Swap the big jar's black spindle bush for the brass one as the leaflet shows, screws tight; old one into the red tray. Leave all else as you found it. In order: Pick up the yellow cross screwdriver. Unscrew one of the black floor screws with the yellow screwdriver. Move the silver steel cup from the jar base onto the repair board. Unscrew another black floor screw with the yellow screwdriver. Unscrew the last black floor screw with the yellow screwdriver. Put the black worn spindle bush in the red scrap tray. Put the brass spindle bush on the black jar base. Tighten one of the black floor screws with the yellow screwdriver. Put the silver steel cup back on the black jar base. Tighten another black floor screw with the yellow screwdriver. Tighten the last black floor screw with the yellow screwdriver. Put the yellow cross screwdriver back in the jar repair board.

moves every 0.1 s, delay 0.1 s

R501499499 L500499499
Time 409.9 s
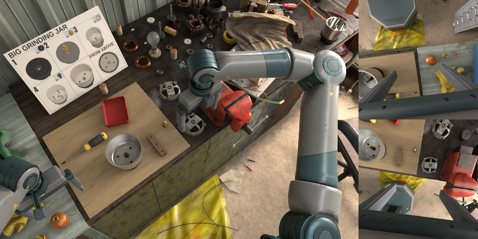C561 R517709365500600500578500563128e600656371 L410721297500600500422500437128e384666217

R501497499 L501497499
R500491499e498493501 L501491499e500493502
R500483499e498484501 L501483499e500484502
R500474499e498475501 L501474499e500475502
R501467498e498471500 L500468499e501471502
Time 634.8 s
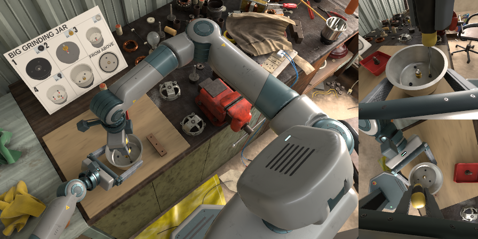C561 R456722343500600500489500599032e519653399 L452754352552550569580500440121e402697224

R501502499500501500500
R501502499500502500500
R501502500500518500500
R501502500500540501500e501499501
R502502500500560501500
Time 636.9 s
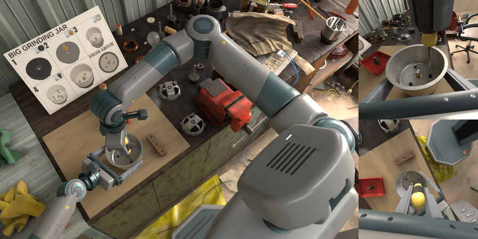C561 R455722343500600500483500401032e519649398 L452754351552550569580500440121e402697225

R502502500500575501500
R502502500500575501500
R501502500500576500500
R501502500500576500500e499498499
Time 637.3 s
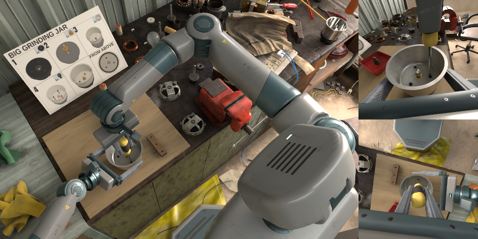C561 R455722343500600500415500448032e519648398 L452754351552550569580500440121e402697225

R501501500500561500500
R502500500500538501500
R502497500500503501500
R501493500500469501500
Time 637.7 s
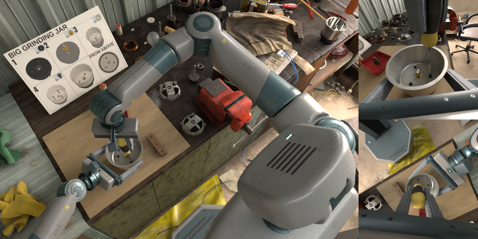C561 R455722343500600500400500507032e519647398 L452754351552550569580500440121e402697225

R501491500500444500500
R501492500500432500500
R502496500500427500500
R502499500500426500500
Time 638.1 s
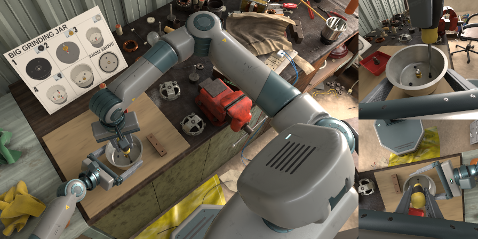C561 R455720343500600500414500449032e519647399 L452754352552550569580500440121e402697225

R501499500500426500500
R501499499500426500500
R501499499500426501500
R502499499500426501500
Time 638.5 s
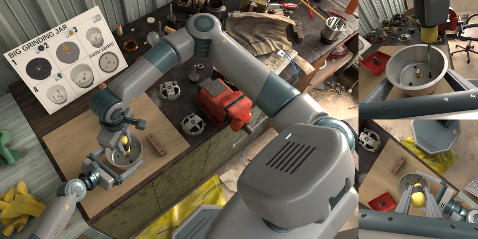C561 R455720343500600500481500402032e519649399 L452754352552550569580500440121e402697224

R502499500500426500500
R502499500500426500500
R501499500500425500500
R501499500500425500500
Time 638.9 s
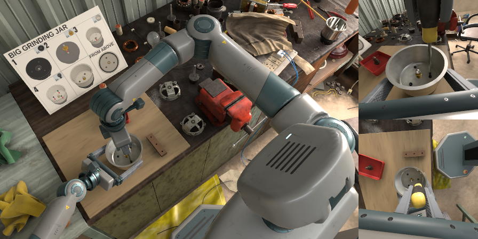C561 R455720343500600500561500421032e519651399 L452754352552550569580500440121e402697224

R501498500500425500500
R502499500500426500500e499501499
R502499499500426500500
R502499500500426500500
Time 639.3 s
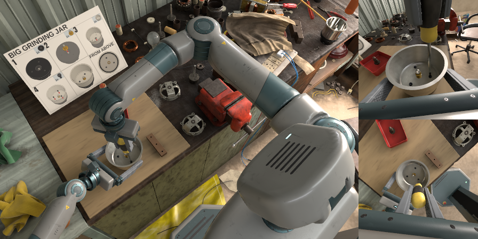C561 R455720343500600500600500495032e519651399 L452754352552550569580500440121e402697224

R502498500500426500500
R502499500500426500500
R502499500500426501500
R502500500500425501500
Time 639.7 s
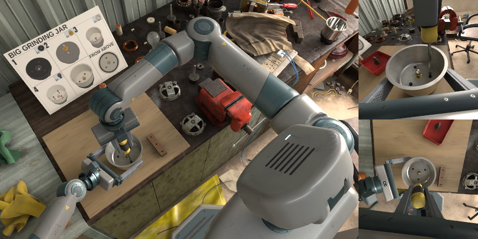C561 R455720343500600500570500571032e519652399 L452754352552550569580500440121e402697224

R501503500500425501500
R501505500501438500500
R501507500501461500500
R502505500501494500500
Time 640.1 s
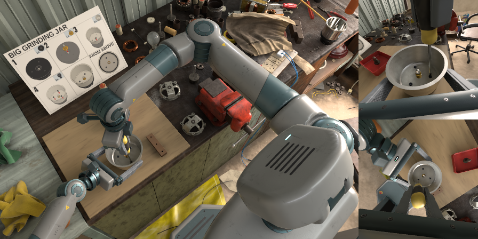C561 R455722343500600500495500600032e519654399 L452754352552550569580500440121e402697224

R502503500500529500500
R502502500499553500500e500500500
R501502500499567500500
R501502500499571500500
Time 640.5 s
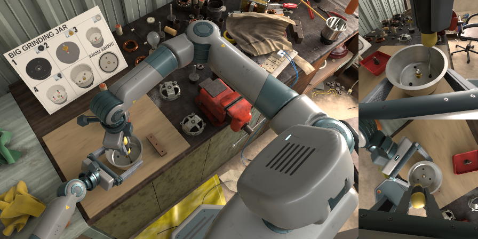C561 R455722343500600500538500593032e519654399 L452754352552550569580500440121e402697224

R501502499500573500500
R501502499500573500500
R502502499500573501500
R502502500499573501500
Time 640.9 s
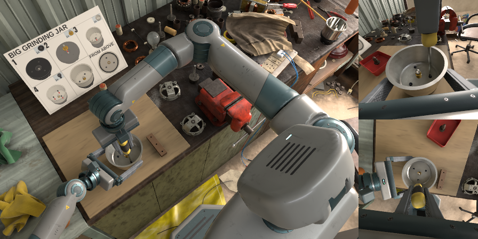C561 R455722342501600500593499536032e519653398 L452754352552550569580500440121e402697225

R502502500499573501500
R501502500499574501500
R501502500500574500500
R501502500500574500500e499498499
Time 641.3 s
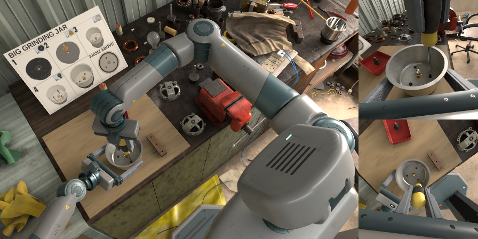C561 R455722343500600500594500465032e519653399 L452754351552550569580500439121e402697224

R501502500500573501500
R501502500500573501500
R501502500500574501500
R501502500500574501500
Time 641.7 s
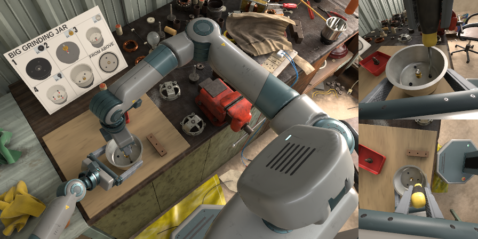C561 R455722343500600500538500408032e519652399 L452754351553550569579500439121e402697225

R501502500500575501500
R501502500500562501500
R501502501500541501500
hold
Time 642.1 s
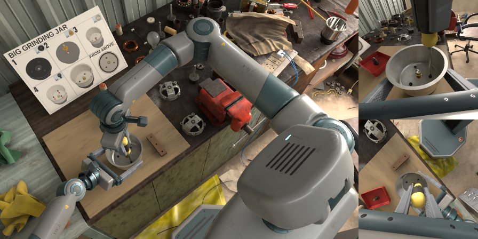C561 R455722343500600500461500408032e519652399 L452754351553550568579500438121e402698225

hold
hold
R502502500
hold
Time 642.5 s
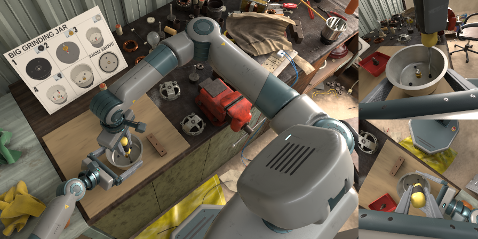C561 R455722343500600500456500410032e519652399 L452754351553550568579500438121e402698225

R502502500500504500500
R501502500500511500500
R501502500500520500500
R502502500499527500500
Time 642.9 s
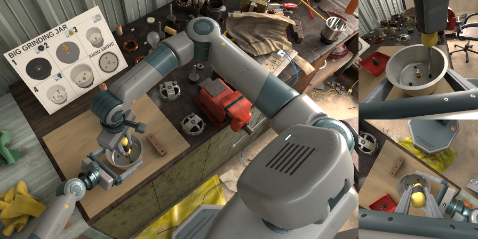C561 R455722343500600500449500414032e519652399 L452754351554550568579500438121e402698225

R502502500499528500500
R502502500499521501500
R502502500500513500500
hold
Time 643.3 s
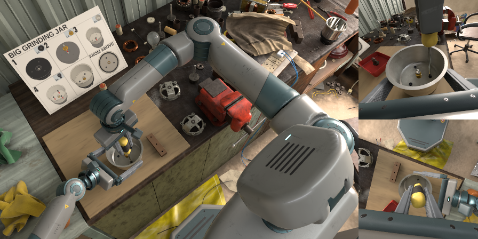C561 R455722343500600500432500426032e519652399 L452754351554550568578500438121e402698225

hold
hold
R502502500500496500500
R502501500500489500500
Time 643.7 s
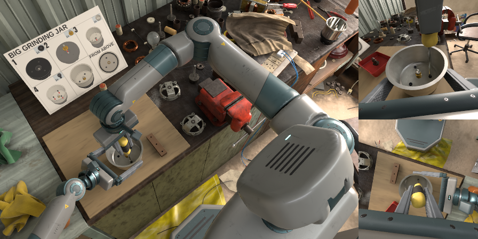C561 R455722343500600500431500428032e519652399 L452754351554550568578500438121e402698225

R502496500500489500500
R501491500499489500500
R501487500499475500500
R502486501499455501500
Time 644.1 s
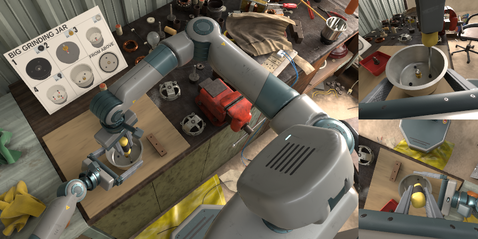C561 R455721343500600500444500417032e519651399 L452754352552550569580500440121e402697224

R504488502500439501500
R506490504500433501500
R507491507500431500500e505497504
R508492510500430500500
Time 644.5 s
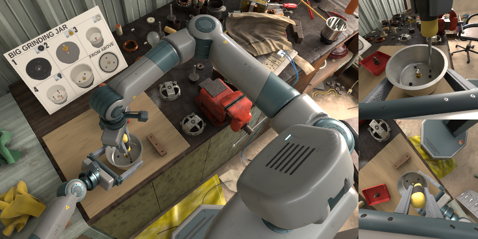C561 R456718343500600500503500400032e521650400 L452754352552550569580500440121e402697224

R508494513500430500500
R507497516500430500500
R504499517500431500500
R501499518500432500500
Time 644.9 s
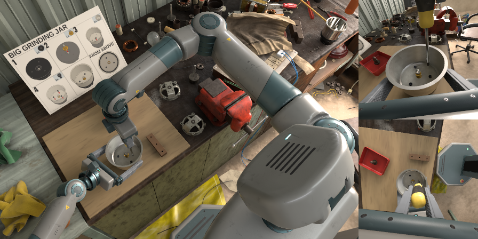C561 R458716349500600499580500440032e524651403 L452754352552550569580500440121e402697224

R498499518500433501500
R495499517500433501500
R493499514500432501500
R491499512501431500500
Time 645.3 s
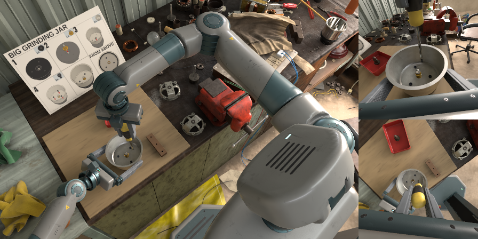C561 R457716354500600499600500504032e526652404 L452754352552550569580500440121e402697224

R492500508501430500500
R493501505501430501500
R496502503500430501500
R499502502500431501500
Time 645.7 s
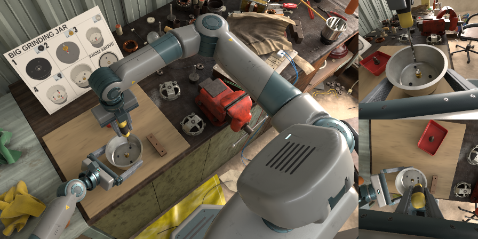C561 R454717357500600500559500580032e525653403 L452754352552550569580500440121e402697224

R501501501500447500500
R501500500501469500500
hold
hold
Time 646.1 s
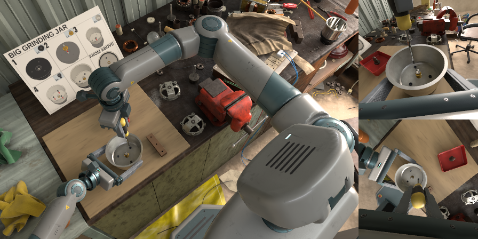C561 R453717357500600500517500599032e524654403 L452754352552550569580500440121e402697224

R502499500
hold
hold
R502507500
R502514501499504500500
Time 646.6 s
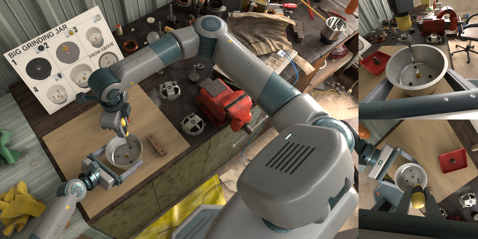C561 R453717357500600500517500599032e524654403 L452754352552550569580500440121e402697224

R502515501499523500500
R501510500499546500500
R501504499500563500500e501501501
R501503499500571500500
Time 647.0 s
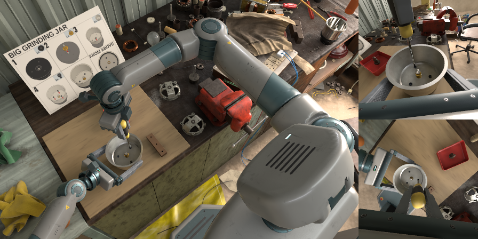C561 R453722357500600500554500584032e525657403 L452754352552550569580500440121e402697224

R501502499500574500500
R501502500500575500500
R501502500500575501500
R501502500500574501500
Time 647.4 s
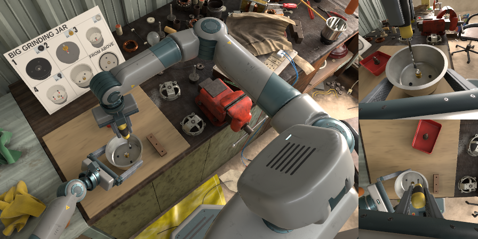C561 R453722357501600500599499515032e525656403 L452754352552550569580500440121e402697224

R501502500500574501500
R501502500500574500500
R501502500500575500500
R501502500500575500500
